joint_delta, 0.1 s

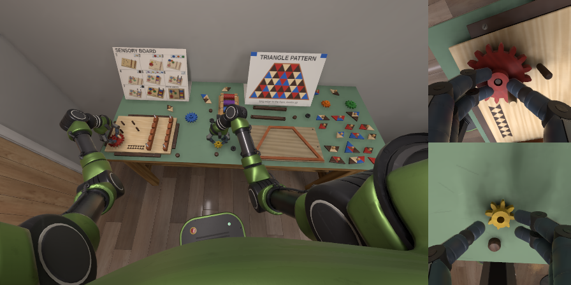R joints -6 11 92 40 -95 105, 535 -105 49, 0 0 -100, -6 -100 0, 36, tips 0 -27 146, 12 26 146, -12 26 146. L joints 27 31 65 34 -78 117, 639 442 59, -4 0 -100, 82 -57 -3, 16, tips 0 17 145, 12 -18 147, -12 -14 146. Torso joints 650. Base. Camera 99 -9 838, 48 -8 -88, -16 -99 0

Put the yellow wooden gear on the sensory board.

R500496474499523480484t500505500i500489500m500489500 L500500482502516489485t500494498i500509497m500501500
